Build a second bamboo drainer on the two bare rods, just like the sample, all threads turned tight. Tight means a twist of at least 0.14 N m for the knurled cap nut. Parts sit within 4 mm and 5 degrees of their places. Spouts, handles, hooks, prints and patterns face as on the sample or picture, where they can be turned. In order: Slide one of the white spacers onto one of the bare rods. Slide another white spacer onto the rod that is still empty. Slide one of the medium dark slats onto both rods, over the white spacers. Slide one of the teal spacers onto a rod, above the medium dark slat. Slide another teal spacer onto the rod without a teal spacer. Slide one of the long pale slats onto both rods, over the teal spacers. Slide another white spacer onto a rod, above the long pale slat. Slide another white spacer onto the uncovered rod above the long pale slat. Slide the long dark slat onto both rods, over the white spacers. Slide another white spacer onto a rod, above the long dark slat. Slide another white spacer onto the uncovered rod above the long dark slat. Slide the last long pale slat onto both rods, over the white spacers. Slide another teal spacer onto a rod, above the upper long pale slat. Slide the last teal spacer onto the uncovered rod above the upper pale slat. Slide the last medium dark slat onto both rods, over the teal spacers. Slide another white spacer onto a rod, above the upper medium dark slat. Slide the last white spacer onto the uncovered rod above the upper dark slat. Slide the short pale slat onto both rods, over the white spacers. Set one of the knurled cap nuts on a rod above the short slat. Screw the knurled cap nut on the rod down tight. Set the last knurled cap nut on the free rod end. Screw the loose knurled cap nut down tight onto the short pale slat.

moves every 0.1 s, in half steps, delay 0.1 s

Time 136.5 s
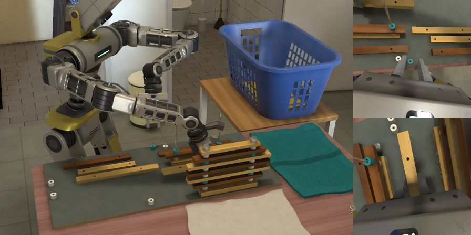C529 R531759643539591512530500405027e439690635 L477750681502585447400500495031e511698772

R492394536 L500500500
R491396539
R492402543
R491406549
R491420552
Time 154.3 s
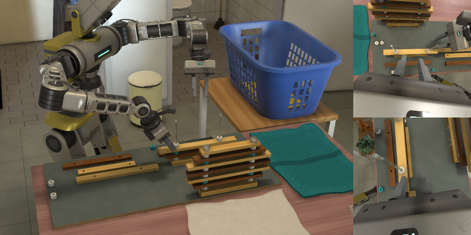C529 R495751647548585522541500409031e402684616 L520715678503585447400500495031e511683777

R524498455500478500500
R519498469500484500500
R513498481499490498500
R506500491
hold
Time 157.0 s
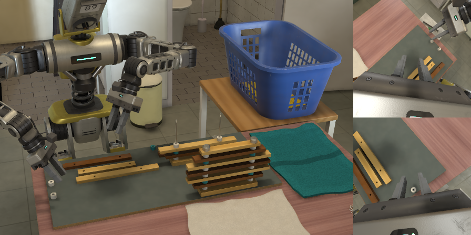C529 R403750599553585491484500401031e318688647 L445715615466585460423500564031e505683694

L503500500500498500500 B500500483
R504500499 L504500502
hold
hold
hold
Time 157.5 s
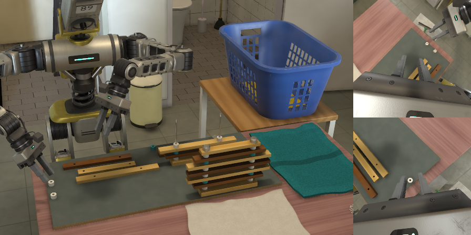C529 R395750599552585488478500402031e313688652 L438715613464585461427500568031e502683689

R498500501 L501500502
R498504511500494497500 L507504510502502499500
R498510524498486494503 L514512522503504498500
R494522546498472487500 L526522543505506494500
R490528564499460481500 L542530561507510492500
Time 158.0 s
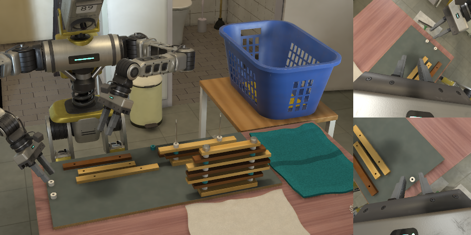C529 R394753604557582494489500401034e309691654 L441718617465587464428500570031e506684692

R489536576499456478500 L553536575510512490500
R490538574501454477500 L557542584512514489511
R491538559503460480500 L560546588512514489500
R492534540502470486500 L561546587511514487500
R495528521502482493500 L562544588511516487500
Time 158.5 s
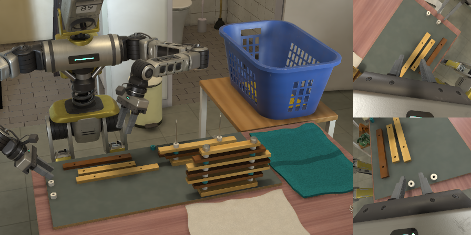C529 R391762621569570518525500403034e303702658 L456729640470592476438500578042e520688707

R500520507500492497500 L561544589511516487500
R502512499 L561544587511514487500
R500506500 L563544585509514486500
L566546583509514486500e527508574
L568548579509514486500e523506575
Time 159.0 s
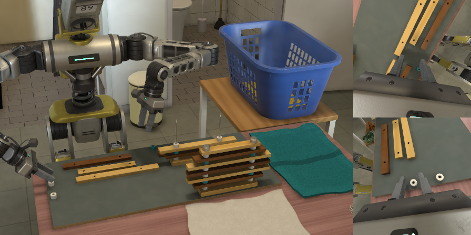C529 R391765622569569521529500404034e304703658 L471740661478597486448501585042e528692722

L574548570508516487500
L579550563508516487500
L584548550507514485500
L585546534507512485500
L585544514508512487500
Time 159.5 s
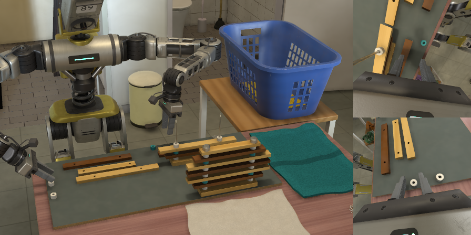C529 R391765622569569520529500404034e304703658 L494754679491599496461500592042e532695745

L582544500506512488500
L568544492503510488500
L550542490503508490500
L527534493501506494500
L509524498500502497500
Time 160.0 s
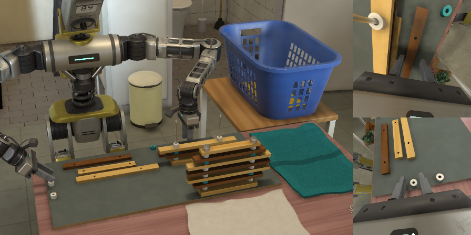C529 R391765622569569520529500404034e304703658 L510765678499600500469500595042e532697746

L500512500
hold
hold
L500500500
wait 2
L499510498
L497520500
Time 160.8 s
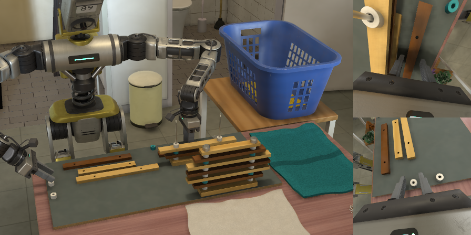C529 R391765622569569520529500404034e304703658 L510767678500600500469500595042e532698745

L497528500
L499528498
L499520498
L499510498499500498476
L500502500
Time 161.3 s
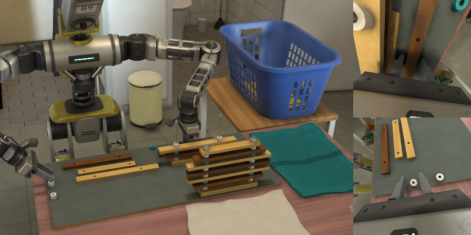C529 R391765622569569520529500404034e304703658 L509773678500600500469500595042e532700744

L501500502500500500500
L501498502
L500498500
hold
hold
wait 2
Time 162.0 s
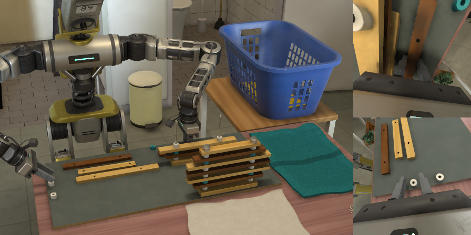C529 R391765622569569520529500404034e304703658 L509773678500600500469500595027e532700744

L500488500
L500474500
L499452498
L498430497e502476503
L497410492
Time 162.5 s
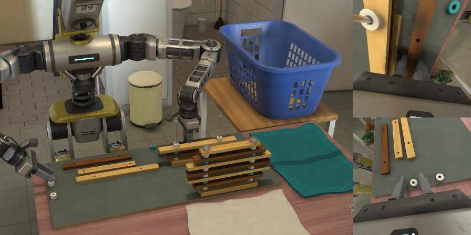C529 R391765622569569520529500404034e304703658 L509763677500600500469500595027e532697745

L494400489
L493396488
L494396485500502500500
L495402484
L497412480
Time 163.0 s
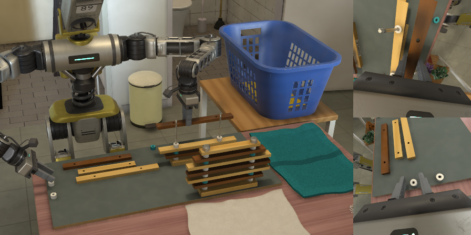C529 R391765622569569520529500404034e304703658 L508736674500600499470501595027e532691742

L501432474
L503454470
L505476474
L506492481
L504500489
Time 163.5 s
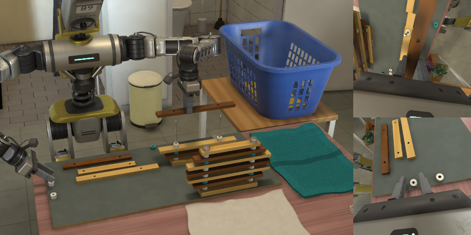C529 R391765622569569520529500404034e304703658 L509725667500600500470500595027e531687734

hold
hold
hold
L503500490
L505500479502502499500e495490484
L505502474
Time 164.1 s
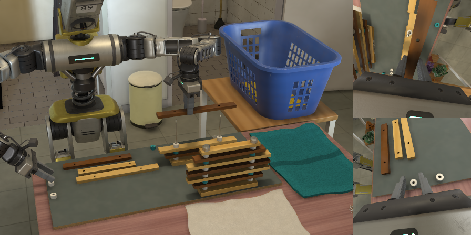C529 R391765622569569520529500404034e304703658 L509725666500600500470500595027e530686732

L505504476
L504506485
L502508493
L500510497
L499512498
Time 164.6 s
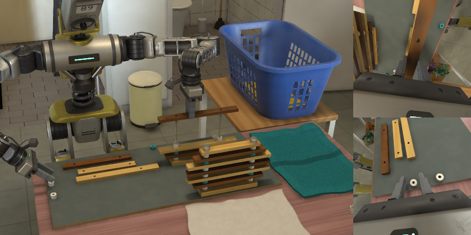C529 R391765622569569520529500404034e304703658 L510727661500600500471500596027e530686729

L500520500
L501532502
L500548500
L500562500
L500568500
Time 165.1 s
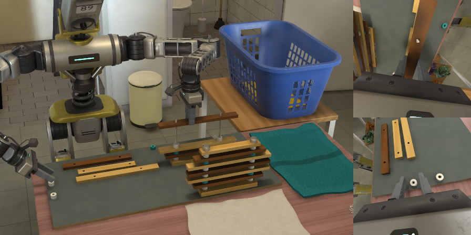C529 R391765622569569520529500404034e304703658 L510736661500600500471500596027e530690730

R500502500 L500566500
R498510501 L500554500
R497518500 L500540500
R497524500 L500526500
R500528500 L500516500
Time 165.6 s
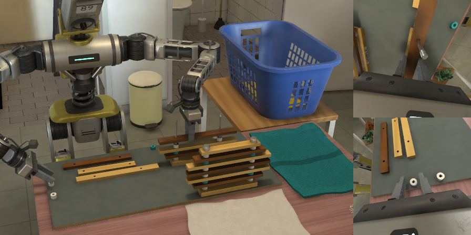C529 R391768622569569520529499404034e305705658 L510751661500600500471500596027e530694730

R501520502
R500510500500498500480 L500504500500500500512
hold
R500500500
hold
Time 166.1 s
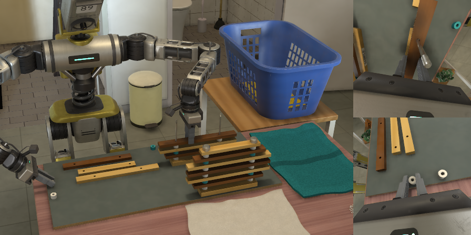C529 R391771622569569521530499404019e306706657 L510753661500600500471500596027e530695730

R498500501501500502493
R498500501501500502504
R500500500
hold
hold
L500488500
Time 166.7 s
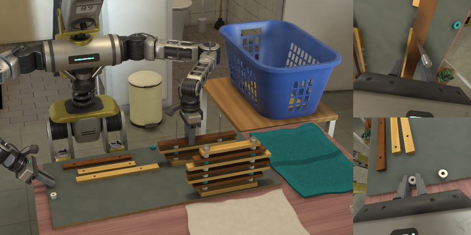C529 R391771622568570521530500404019e306706657 L510752661500600500471500596039e530695730

R500498500499502498500 L500474500
R500488500 L500450500498494504500
R503476500e497484500 L500430500497490510500
R515456504 L503416500496486511500
R532442509 L509412498496484511500
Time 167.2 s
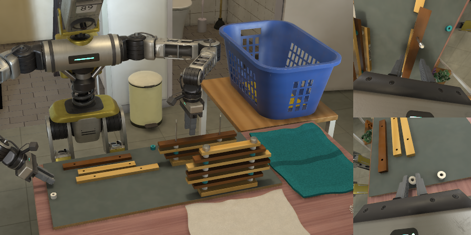C529 R392766622569569520529499404019e305703658 L511738661495600498465501594039e531691732

R556442518 L522418499497484512500
R579450526 L536430498497486512486
R593456528 L555446497496486511500e500480510
R596460529e553480464 L569458496494486509500
R596464529e557474463 L582470497494484509500e501494504
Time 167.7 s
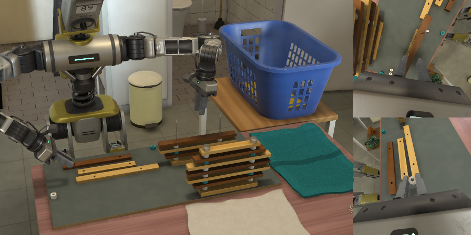C529 R410754628569570521529500404019e310699653 L520721661486599493453500588025e531687734

R594464530e561472465 L594482496494482512500e500504503
R594464530e565476470 L599494496494482512500
R597460530e573470471 L596502496493484510500
R597464530 L589516496492484509500
R596464529 L581528495492484509500
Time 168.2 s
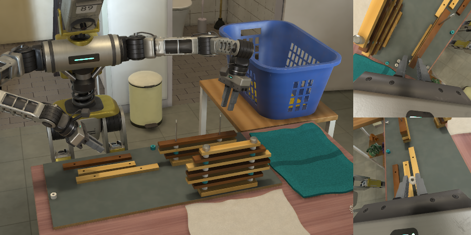C529 R436744637569570521529500404019e328692644 L545718660477596484440499580025e530686733

R593462528 L571542495492484509500
R594462530 L559554496493486508500
R594464530 L548566497492486506500
R596462529 L536576496490484507500
R596462529e590474508 L526586498490482510500
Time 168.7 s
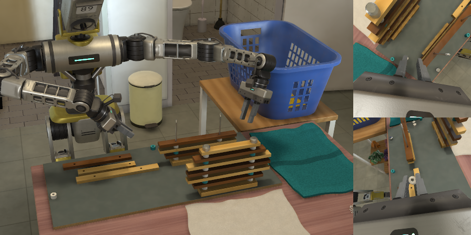C529 R464733646569570521529500404019e356683641 L562734659472592472428500569025e530692728

R594464530e589476514 L516594498490482510500
R591466530e586484519 L509598498489482508500
R587468528502500499500e582488524 L504594499490484507500
R574474523 L500580500490486507500
R557482517 L499564498491488504500
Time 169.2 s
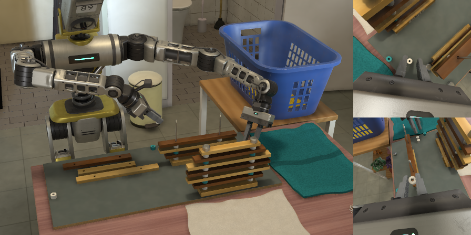C529 R488724654569569521529500404019e378679647 L565759659470586459418499558025e530703732

R538490512 L500542500
R525496507 L500524500498498501500
R512500503 L499510498
L500504500
hold
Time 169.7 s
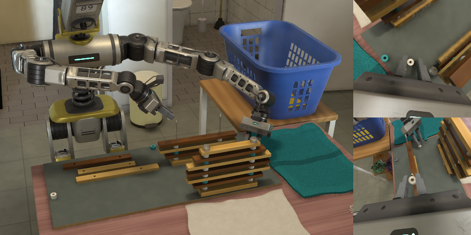C529 R494723656569569521529500404019e384679650 L565766659471585456416500555025e530706733

hold
hold
R510500503
R519502506
R524504509 L500500500500498500500
R523504508
